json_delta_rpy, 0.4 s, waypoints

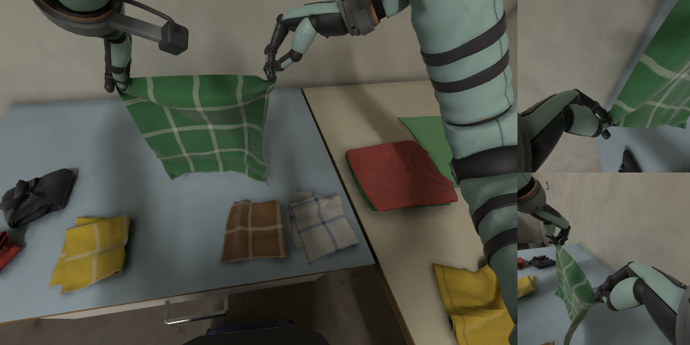R 526 -57 393, -27 49 -83, 85 53 4, 0, tips 13 48 98, 17 36 101, 5 45 104. L 515 162 390, -5 37 -93, -99 -12 0, 0, tips 17 -43 102, 17 -49 106, 4 -29 100. Base. Head -5 38. Camera 227 -8 568, 57 -7 -82, -8 -100 2

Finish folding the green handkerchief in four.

{"right": {"position": {"x": 0.3, "y": -1.5, "z": -0.4}, "rotation": {"roll": -0.1, "pitch": 2.3, "yaw": 6.2}, "thumb": {"thumb_x": 3.7, "thumb_y": 14.1, "thumb_z": -9.8}, "index": {"index_x": -1.4, "index_y": -9.9, "index_z": -5.7}, "middle": {"middle_x": -0.8, "middle_y": -8.9, "middle_z": -4.6}}, "left": {"position": {"x": -1.4, "y": 0.6, "z": -0.7}, "rotation": {"roll": 0.0, "pitch": 0.1, "yaw": -0.5}, "grip": 0.01, "thumb": {"thumb_x": -0.1, "thumb_y": -22.6, "thumb_z": -14.6}, "index": {"index_x": -1.2, "index_y": 23.9, "index_z": -11.9}, "middle": {"middle_x": 0.0, "middle_y": -0.2, "middle_z": 0.1}}, "base": {"forward": -0.1, "left": -0.1, "turn_left": 0.0}}
